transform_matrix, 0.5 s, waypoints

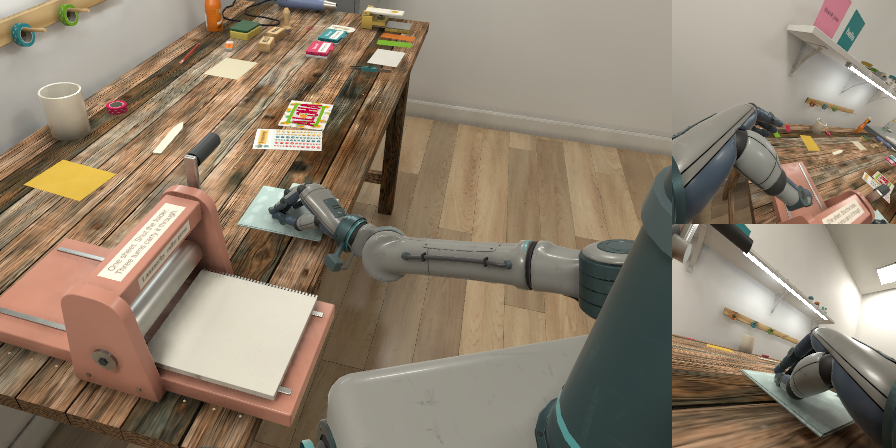R 713 86 16, 51 68 -52, 62 13 78, 0, tips 15 46 121, 22 54 121, 3 52 123, -12 53 120, -28 54 107. L 356 453 304, 76 -47 -45, -54 -84 -4, 93, tips 15 10 122, 21 -103 119, 4 -105 123, -13 -106 119, -28 -102 98. Camera -60 174 592, 77 -20 -61, -22 -98 4
right matrix: -0.594 0.618 0.515 0.713 0.722 0.127 0.680 0.086 0.355 0.776 -0.522 0.016; gripper: 0.000; thumb: 0.015 0.046 0.121; index: 0.022 0.054 0.121; middle: 0.003 0.052 0.123; ring: -0.012 0.053 0.120; little: -0.028 0.054 0.107
left matrix: 0.354 -0.539 0.764 0.356 -0.275 -0.841 -0.466 0.453 0.894 -0.045 -0.446 0.304; gripper: 0.093; thumb: 0.015 0.010 0.122; index: 0.021 -0.103 0.119; middle: 0.004 -0.105 0.123; ring: -0.013 -0.106 0.119; little: -0.028 -0.102 0.098

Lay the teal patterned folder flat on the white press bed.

right matrix: -0.593 0.620 0.513 0.688 0.722 0.128 0.679 0.039 0.356 0.774 -0.524 0.013; thumb: 0.016 0.051 0.119; index: 0.021 0.049 0.119; middle: 0.004 0.050 0.122; ring: -0.013 0.051 0.119
left matrix: 0.354 -0.539 0.764 0.356 -0.275 -0.841 -0.466 0.452 0.894 -0.045 -0.446 0.304
